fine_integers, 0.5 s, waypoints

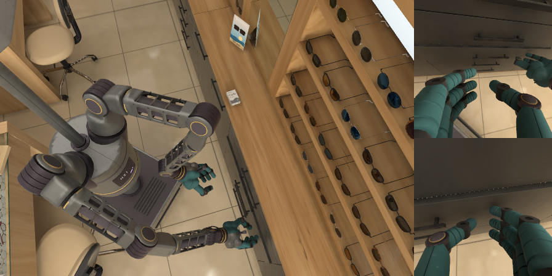R 918 89 60, 60 44 -67, 58 -81 0, 33, tips 0 -32 232, 37 29 235, 0 30 235, -37 29 235. L 562 206 241, 57 26 -78, 61 -77 18, 33, tips 0 32 232, 37 -30 235, 0 -29 235, -37 -30 234. Camera 741 -128 1883, -18 33 -93, 88 48 0
91777,8891,5967,-25330,-8109,-11254,3348,0,-3215,23205,3685,2926,23485,0,2962,23451,-3685,2949,23454,56241,20644,24135,-27295,-10384,-10248,3348,0,3238,23171,3685,-3014,23455,0,-2940,23491,-3685,-2978,23440

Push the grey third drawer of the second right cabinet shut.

93587,10628,6013,-25356,-8151,-11276,3332,0,-3212,23197,3685,3173,23626,0,3006,23468,-3685,2878,23453,56242,20567,24120,-27303,-10382,-10244,3364,0,3256,23166,3685,-3079,23452,0,-2964,23446,-3685,-3031,23445
